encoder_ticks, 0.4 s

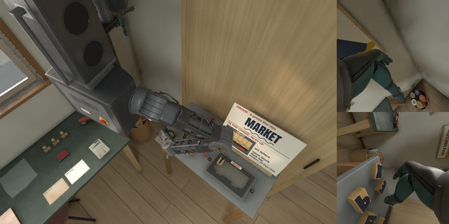R joints 29 61 -122 114 -76 -48 56, 192 -186 72, 72 -5 -70, 6 100 -1, 43, tips 15 7 125, 15 86 125, 6 44 74, -10 40 66. L joints -34 135 39 119 86 -86 119, 496 301 526, 1 -1 -100, -49 -87 0, 96, tips 15 12 123, 21 -106 124, 4 -106 125, -13 -107 122. Torso joints 745. Base. Camera -300 -553 1300, 44 32 -84, 50 -86 -6
2383,2742,664,3347,1188,1501,2690,43,15,7,125,15,86,125,6,44,74,-10,40,66,1657,3584,2495,3397,3031,1073,3407,96,15,12,123,21,-106,124,4,-106,125,-13,-107,122,745,0,0,2048

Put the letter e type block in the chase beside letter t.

2377,2707,666,3307,1158,1501,2693,43,15,7,124,15,87,125,6,44,74,-10,40,66,1657,3584,2495,3397,3031,1073,3406,96,15,12,123,21,-106,124,4,-106,125,-13,-107,122,745,0,0,2048
